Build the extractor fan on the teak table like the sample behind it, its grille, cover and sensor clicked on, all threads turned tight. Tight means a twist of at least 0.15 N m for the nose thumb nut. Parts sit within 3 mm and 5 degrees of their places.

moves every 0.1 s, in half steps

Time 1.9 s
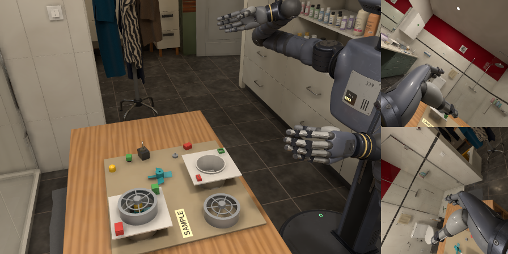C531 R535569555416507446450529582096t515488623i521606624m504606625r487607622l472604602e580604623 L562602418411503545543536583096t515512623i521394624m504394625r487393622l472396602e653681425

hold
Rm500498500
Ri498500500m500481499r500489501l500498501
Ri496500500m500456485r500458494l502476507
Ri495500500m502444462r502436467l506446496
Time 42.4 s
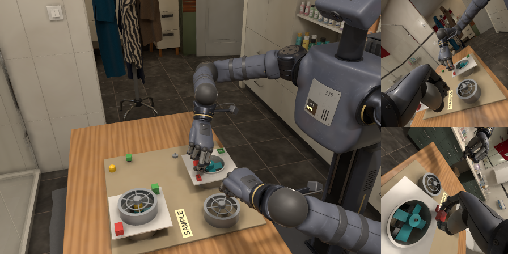C531 R504659461469595495517500401024t516525624i524564625m507563625r490544556l478542551e515625564 L528643409479589540540546420000t521456580i518454624m506456574r490460566l478461560e618639364

R506512468499482498500
R503510484
R501504496498498501500
hold
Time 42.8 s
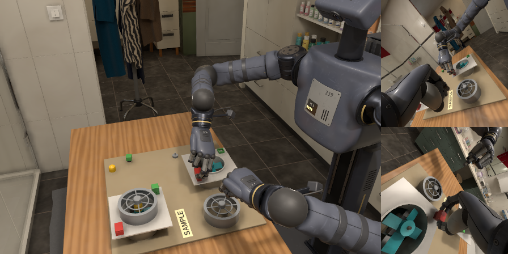C531 R505661455470595491528500404024t516525624i524564625m507563625r490543556l478542551e514627560 L528643409479589540540546420000t521456580i518454624m506456574r490460566l478461560e618639364

R501500502
hold
hold
R501500497501496504500
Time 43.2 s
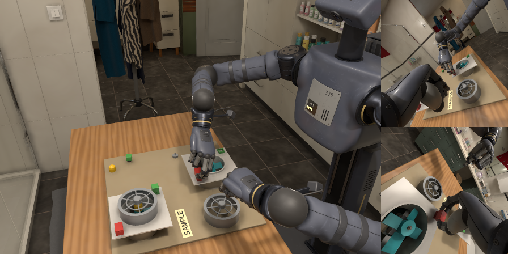C531 R505661455469595491528500404024t516525624i524564625m507563625r490543556l478542551e514627560 L528643409479589540540546420000t521456580i518454624m506456574r490460566l478461560e618639364

R503500497501494508500
R501500497500496506500
R502502499
R500506500
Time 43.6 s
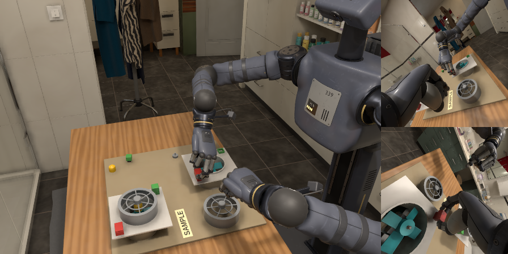C531 R506661454466594490531501405024t516525624i524564625m507563625r490544556l478542551e514627559 L528643409479589540540546420000t521456580i518454624m506456574r490460566l478461560e618639364

R500508500
R500508500e500498500
R500510500e500496500
R498510501
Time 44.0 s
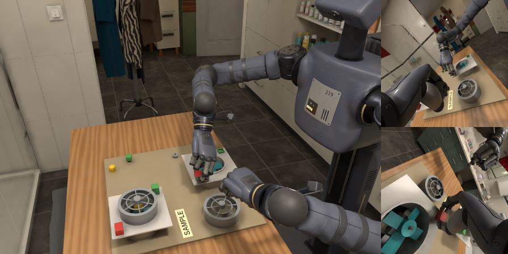C531 R506663454466594490531501405024t516525624i524564625m507563625r490543556l478542551e514627560 L528643409479589541540546420000t521456580i518454624m506456574r490460566l478461560e618639364

R501510502m498487495
hold
hold
Rt502517496i499494498m500491496
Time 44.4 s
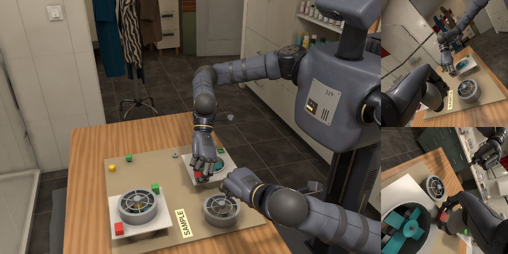C531 R506664454466594490531501405024t516525624i524564625m505563625r490544556l478542551e514627560 L528643409479589540540546420000t521456580i518454624m506456574r490460566l478461560e618639364

R500500500500502500500t500506499i500498500m501497499
Rt500499500i500501500m501501500
R500498500500500500500t500498500i500502500m500502500
R500484500t500497500i500503500m500503500
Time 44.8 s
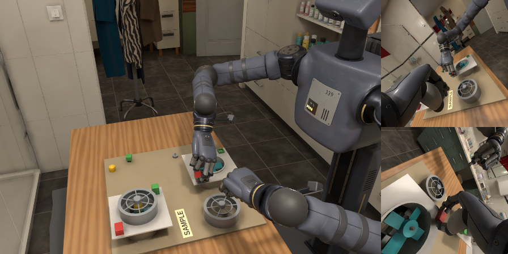C531 R506664454466594490530501405028t516522624i524566625m506565625r490544556l478542551e514627560 L528643409479589540540546420000t521456580i518454624m506456574r490460566l478461560e618639364

R494468502502504499500t500496500i500504500m500504500
R474460510501516496500t500491500i500511500m500513500r500498504l500498504
R449462518502528493500t499494500r500499503l500499503
R431474527501532491500r500498506l501498506
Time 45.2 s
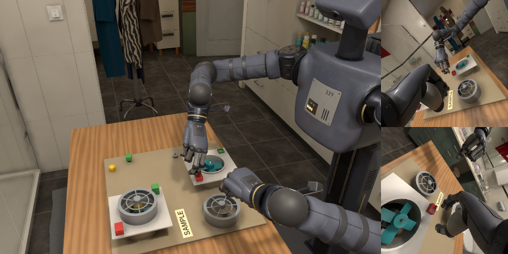C531 R498656457469595496516501401046t515515625i524576625m506577626r490542559l478540554e514623560 L528643409479589540540546420000t521456580i518454624m506456574r490460566l478461560e618639364

R422490530500534489500i500503500r500499503
R420500531500534489500l500500503
R420506531501534491500r500498503l500500502
R420510531499534492500l500500502
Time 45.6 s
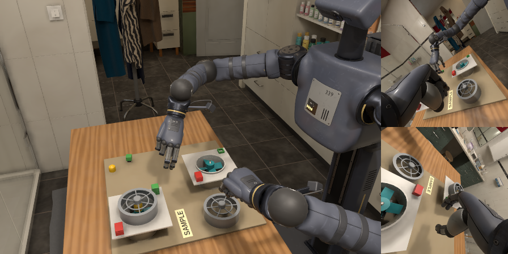C531 R481656465477597503490501401048t515515624i524578625m506578625r490540563l478540558e514622562 L528643409479589540540546420000t521456580i518454624m506456574r490460566l478461560e618639364

R422512530499534492500r500499503l501499502
R422514530499532492500
R421516529497532492500r500501501
R422518530495534491500r500501501e498498494
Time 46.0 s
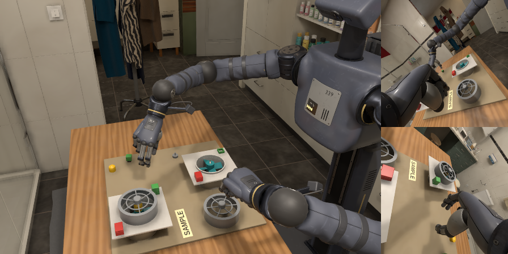C531 R463660472485599506465501406048t515515624i524578625m506578625r490540565l479539559e514623562 L528643409479589540540546420000t521456580i518454624m506456574r490460566l478461560e618639364

R424520532497534491500
R422520532495534493500
R424520530495534493500
R424522530495532493500
